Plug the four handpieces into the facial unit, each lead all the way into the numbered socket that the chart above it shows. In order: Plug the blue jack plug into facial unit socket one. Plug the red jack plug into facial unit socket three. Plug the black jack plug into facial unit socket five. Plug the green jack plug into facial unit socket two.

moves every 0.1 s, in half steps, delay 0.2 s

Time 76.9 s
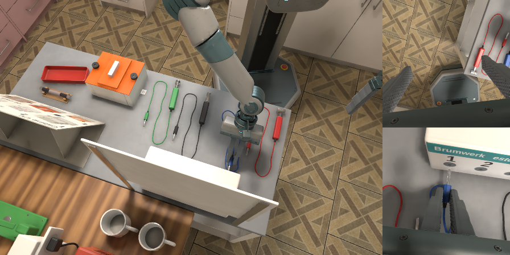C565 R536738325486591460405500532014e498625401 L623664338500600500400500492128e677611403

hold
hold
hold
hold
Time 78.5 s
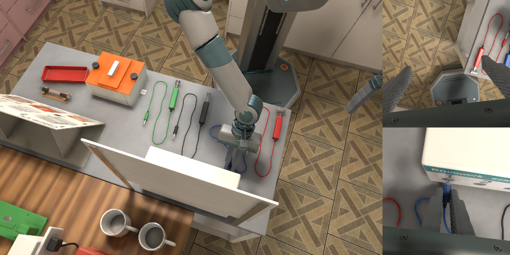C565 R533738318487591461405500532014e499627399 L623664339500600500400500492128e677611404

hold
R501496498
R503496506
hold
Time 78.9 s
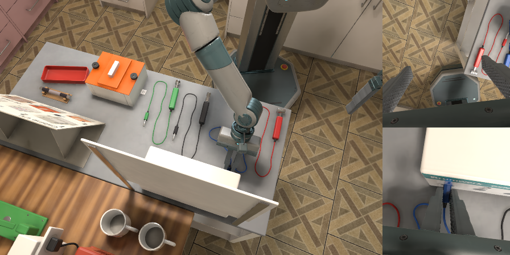C565 R533738316487591461405500532014e500628399 L623664339500600500400500492128e676611403

hold
R503496506
hold
hold
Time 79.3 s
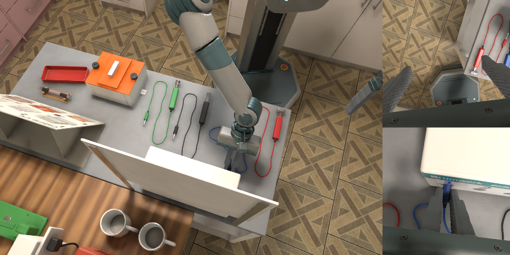C565 R533738316487591460405500532014e499627399 L623664338500600500400500492128e677611403

hold
R503496504
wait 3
R503496504500500500516
hold
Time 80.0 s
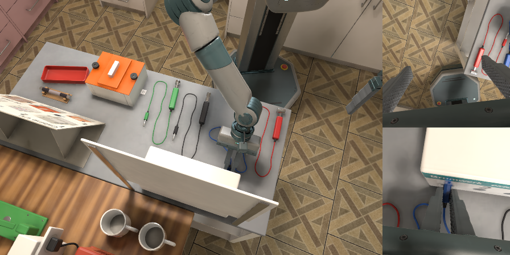C565 R533738316487590459405500532014e499627399 L623664338500600500400500492128e677611404

hold
R501498503
R502490508
R510472524
R524452544
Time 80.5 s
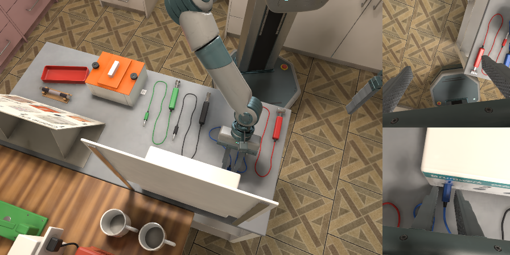C565 R533738316487590460405501532030e499627399 L623664338500600500400500492128e677611404

R544446571e490464522
R561452589502498501500e485478519
R571470601e494486511
R575490601e509488500
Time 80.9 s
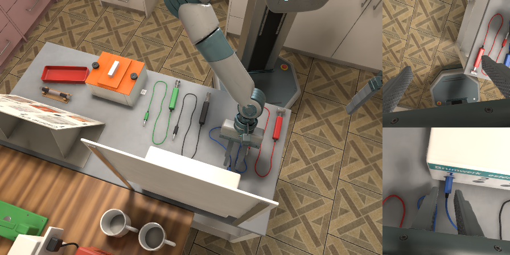C565 R537731324487590459405501532030e497621403 L623664338500600500400500492128e677611404

R573512596e522494489
R563528581500498500500
R544542558
R527542535
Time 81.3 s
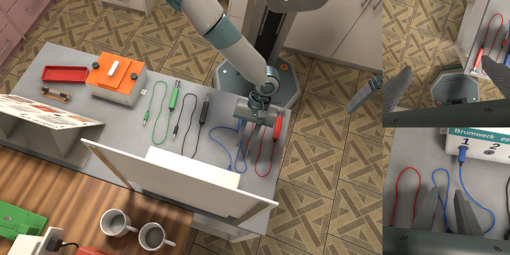C565 R550731342487590459405500531030e499619403 L623664338500600500400500492128e677611403

R511530517
hold
hold
hold
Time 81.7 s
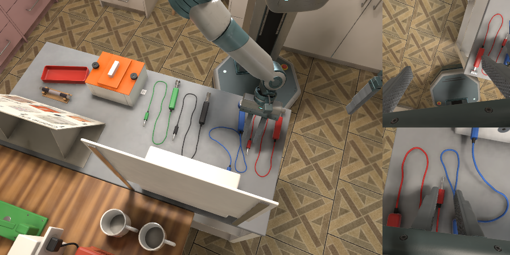C565 R553737346487590459405500530030e501622400 L623664338500600500400500492128e676611403

hold
R502504501e502512496 L503506504e493514496
R502518501e502524496 L503520504e493526496
R502532501e502538496 L503534504e493540496
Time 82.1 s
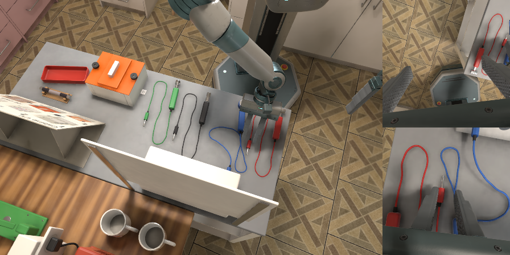C565 R553737346487591460405500530030e501622400 L623664338500600500400500492128e677611403

R502536501e504540497 L502536501e493544496
R501526503e504530497 L502524501e493534496
Re504516497
R503500504 L502502505
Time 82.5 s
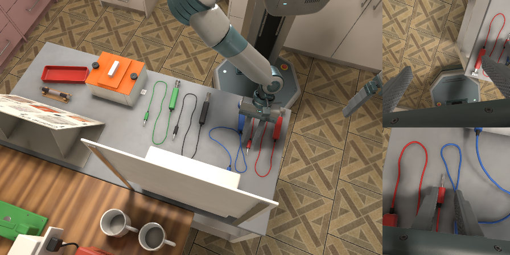C565 R553743346487591460405500530030e501628400 L623670338500600500400500492128e676617403

hold
hold
hold
R509516500
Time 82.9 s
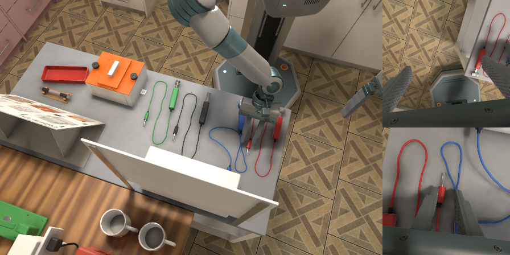C565 R553743346487591460405500530030e501628400 L623670338500600500400500492128e677617403

R516530500e509536480
R516532500e510542478
R511524501500498500500
hold
R504502502
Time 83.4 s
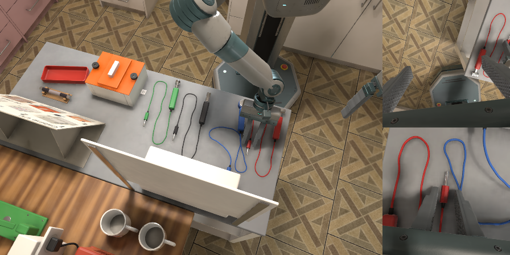C565 R555748345487591460405500530030e502633398 L623670338500600500400500492128e677617403

hold
hold
R502498501500500500470
hold
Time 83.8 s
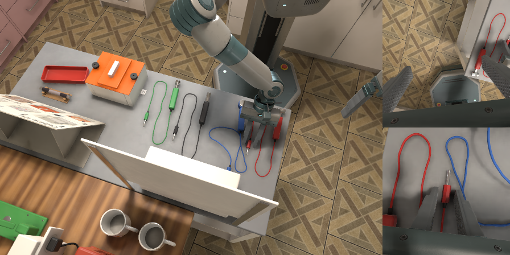C565 R556748345488591460405500530030e502634398 L623670338500600500400500492128e677617403

hold
hold
hold
hold
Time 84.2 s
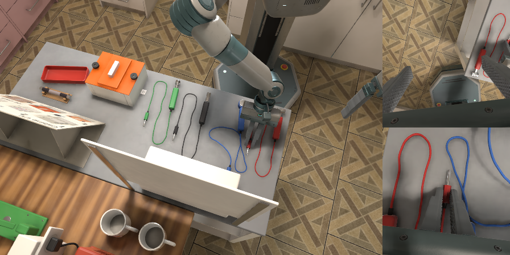C565 R556748345488591460405500530013e502634398 L623670338500600500400500492128e677617403

R497472501
R493442501
R484406500
R473388499e467440548
R450384496e449446561
R428396495502502501500e437460566
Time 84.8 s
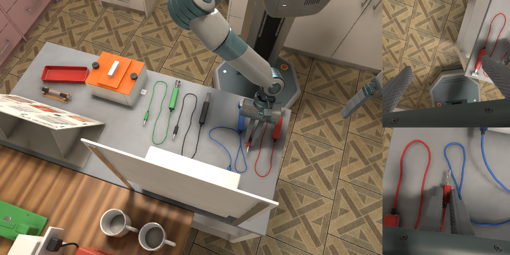C565 R554739345488591459405500530013e499626403 L623670338500600500400500492128e677617403

R402420493e424478570
R385446491e418498569
R374474489499502502500e419518563
R372500486e423532554
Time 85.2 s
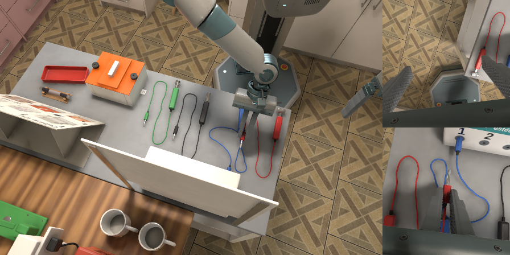C565 R541723344488591460405500530013e486621415 L623670338500600500400500492128e677617403

R378526482499502502500e435544540
R388548476e448552525 L504498502
R409566472499502502500
R429574471
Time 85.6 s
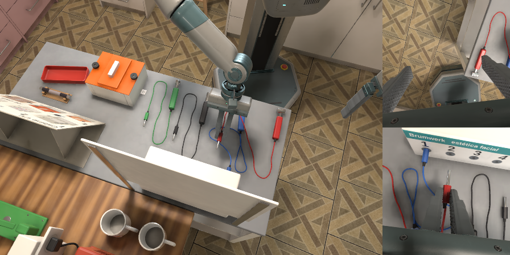C565 R520723341487591460405500531013e474627424 L623670339500600500400500492128e677617403

R452566475
R472552480
R488530489
R496512495
